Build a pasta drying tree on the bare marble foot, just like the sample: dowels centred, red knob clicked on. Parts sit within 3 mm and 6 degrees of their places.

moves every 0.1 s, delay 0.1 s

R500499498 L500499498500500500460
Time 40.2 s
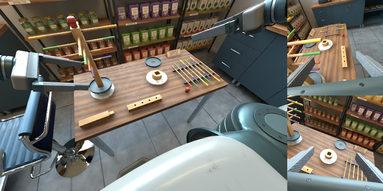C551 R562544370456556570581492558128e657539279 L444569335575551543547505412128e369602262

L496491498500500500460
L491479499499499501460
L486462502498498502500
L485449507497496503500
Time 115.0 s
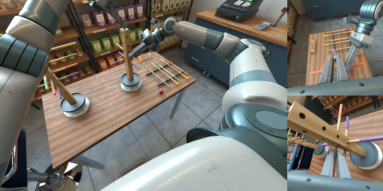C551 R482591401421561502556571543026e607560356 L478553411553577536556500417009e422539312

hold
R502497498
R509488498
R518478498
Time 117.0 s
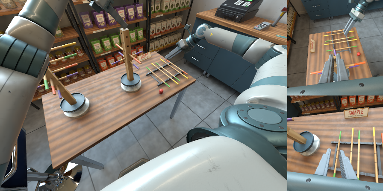C551 R548614433442577528574535557026e628558339 L478553411553577536556500417009e422539312

R560529528509502488500
R560529527510502488500
R560530526509501487500
R559532526509501488500
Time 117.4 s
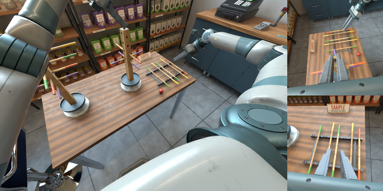C551 R568625442453580537579519558026e630558338 L478553411553577536556500417009e422539312

R552534525508501488500
R542536523507502490500
R524534518505502492500
R510529513504501495500
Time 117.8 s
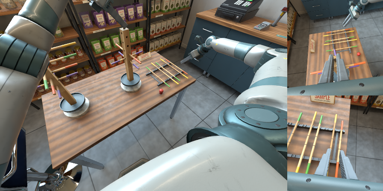C551 R586637451464582544581504559026e628561339 L478553411553577536556500417009e422539312

R500518506
R498508502
hold
hold
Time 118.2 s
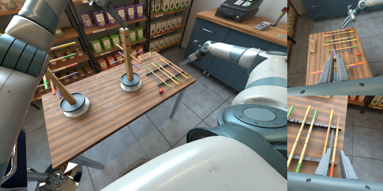C551 R587643454467582547581500558026e626564341 L478553411553577536556500417009e422539312

hold
hold
hold
R499497499
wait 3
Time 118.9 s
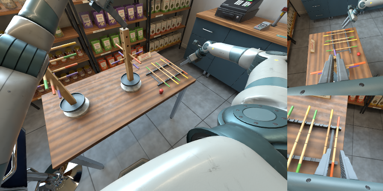C551 R587643454467582547581500558026e625564341 L478553411553577536556500417009e422539312

R497509502
R494520505
R493531507
R494534506500501500500
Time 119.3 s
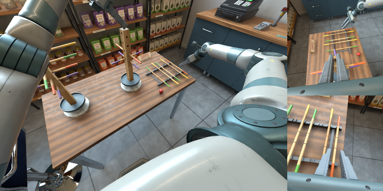C551 R586647455467582547581500558026e624566342 L478553411553577536556500417009e422539313

R496531504
R497525502
R499514501
hold
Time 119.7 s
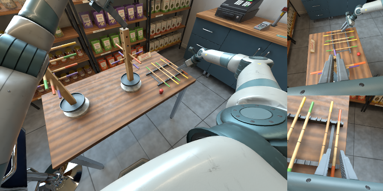C551 R585658457467582547582500558026e619572345 L478553411553577536556500417009e422539312

hold
hold
R499498498500500500474
hold
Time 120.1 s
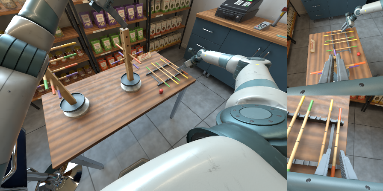C551 R585659457467582547582500558025e618574346 L478553411553577536556500417009e422539312

hold
hold
R499492499
R499481499
R499470499501498500500
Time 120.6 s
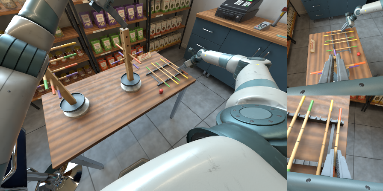C551 R584658457467582547582500558008e618573346 L478553411553577536556500417009e422539312

R497464499503494499500
R492461500506488499500
R486457503509484499500
R479456504510480499500
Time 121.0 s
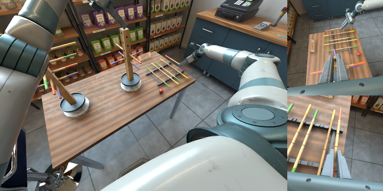C551 R583647458464580547577497564008e621569345 L478553411553577536556500417009e422539312

R474456505511479499500
R471459503511478499500
R468462502511478499500
R466464500511478499500
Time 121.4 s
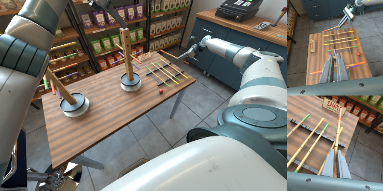C551 R575633460453575547559487580008e621567345 L478553411553577536556500417009e422539312

R465466499511478499500
R465466497511478499500
R465468496511478498500
R466468494511478498500
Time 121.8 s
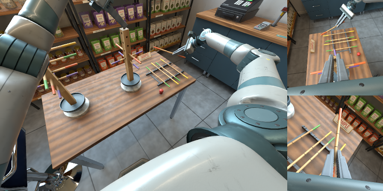C551 R563622460443570543536475590008e619566347 L478553411553577536556500417009e422539312

R465468493512479499500e487498511
R466469492512479499500e486498512
R467469491512479499500e486497511
R468469490512479499500
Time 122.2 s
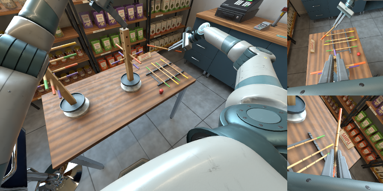C551 R552611458434566537512461591008e616565349 L478553411553577536556500417009e422539312

R469469490512479499500
R469469490512479499500
R470468490513479499500
R470469489513479500500
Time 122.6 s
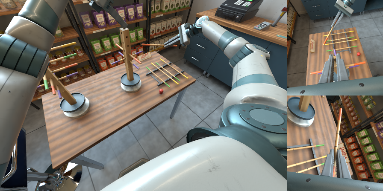C551 R541601455427562528489449585008e612564353 L478553411553577536556500417009e422539312

R471469488513479500500
R470470487513479500500
R467472485513479499500
R467476483512481499500
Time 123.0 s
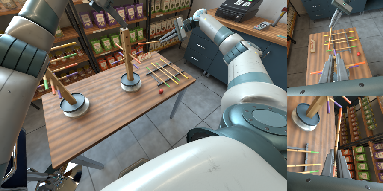C551 R531592452422559519469436571008e606563356 L478553411553577536556500417009e422539312

R468483481510484499500
R471489479507489500500
R474494479
R480497483
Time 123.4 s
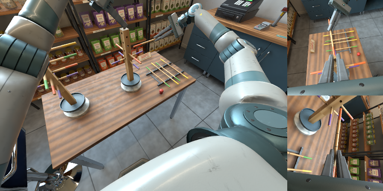C551 R520586446420558511457430557008e603562359 L478553411553577536556500417009e422539312

R489498489
hold
hold
hold
hold
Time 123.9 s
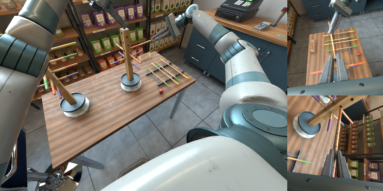C551 R517586443419558511457429556008e604563358 L478553411553577536556500417009e422539312

hold
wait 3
R499499496500500500509
R498499495
R496499493
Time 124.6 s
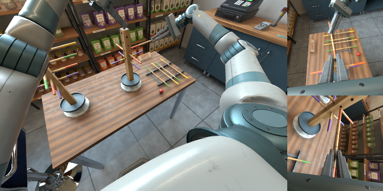C551 R517586443419558511457429556009e604563358 L478553411553577536556500417009e422539312

R493499491
R490499490
R488498489
R491498491
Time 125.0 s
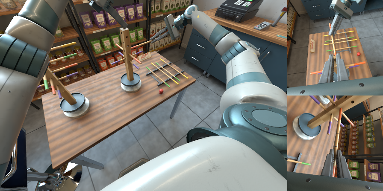C551 R514586440419558511457429556009e605563357 L478553411553577536556500417009e422539312

hold
hold
hold
R490497492
R480497485501499499500
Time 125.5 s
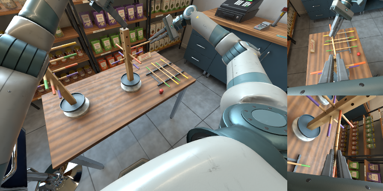C551 R513586439419558511457429556009e606564357 L478553411553577536556500417009e422539312

R469497476
R463498470e499498501
R460498467e498500501
R459498466e496501502
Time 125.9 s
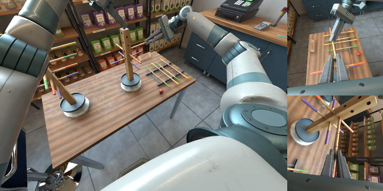C551 R504586433420559511456429555009e606564357 L478553411553577536556500417009e422539312

R459498466e493502504
R460499467
R467498472
R475498479
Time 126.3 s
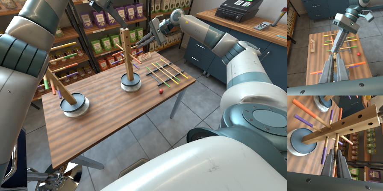C551 R490586422420559511456429555009e605563357 L478553411553577536556500417009e422539312

R486498487
hold
hold
hold
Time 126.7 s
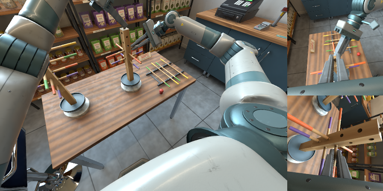C551 R484586417420559511456429555009e604563358 L478553411553577536556500417009e422539312

R499499498500500500517
hold
hold
hold
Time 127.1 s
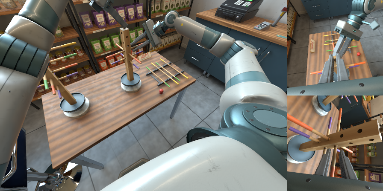C551 R484586417420559511456429555026e604563358 L478553411553577536556500417009e422539312

R501497498
R508489498
R516480497
R520475497499502500500
R521476496498505500500
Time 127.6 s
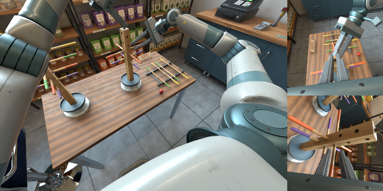C551 R487582417420559511456429555026e605562357 L478553411553577536556500417009e422539312

R522482497495509500500
R524487498492514500500
R525495500490517500500
R525503501489519499500
